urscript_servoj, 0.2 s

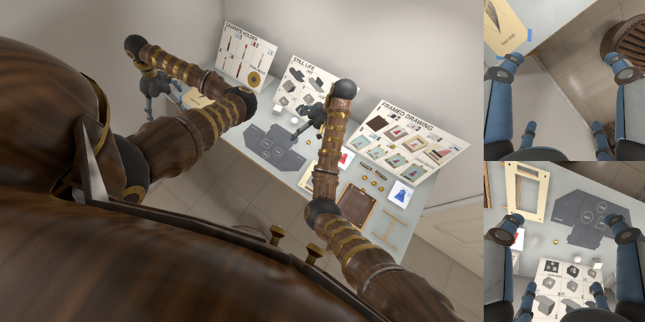R joints -26 27 11 87 -3 -106 -36, 720 -28 267, 11 7 -99, 63 77 12, 195, tips 0 -110 179, 109 0 179, 0 109 179, -109 0 179. L joints -8 58 88 102 -59 -98 0, 501 641 317, 0 0 -100, 0 -100 0, 195, tips 0 110 179, 110 0 179, 0 -110 179, -110 0 179. Torso joints 623. Base. Camera 93 31 1046, 38 20 -90, 45 -89 0
servoj([-0.4528, 0.4720, 0.2002, 1.5263, -0.0592, -1.8563, -0.6311]) # right
rq_move(0) # right
set_thumb([0.000, -0.110, 0.179]) # right
set_index([0.109, 0.000, 0.179]) # right
set_middle([0.000, 0.109, 0.179]) # right
set_ring([-0.109, 0.000, 0.179]) # right
servoj([-0.1447, 1.0138, 1.5300, 1.7735, -1.0263, -1.7120, -0.0074]) # left
rq_move(0) # left
set_thumb([0.000, 0.110, 0.179]) # left
set_index([0.110, 0.000, 0.179]) # left
set_middle([0.000, -0.110, 0.179]) # left
set_ring([-0.110, 0.000, 0.179]) # left
set_torso([0.623])
set_base([0.000, 0.000, 0.0000])

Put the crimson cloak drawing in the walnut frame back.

servoj([-0.3521, 0.4766, 0.1044, 1.5061, -0.0176, -1.8396, -0.5242]) # right
set_base([0.000, 0.000, 0.0004])
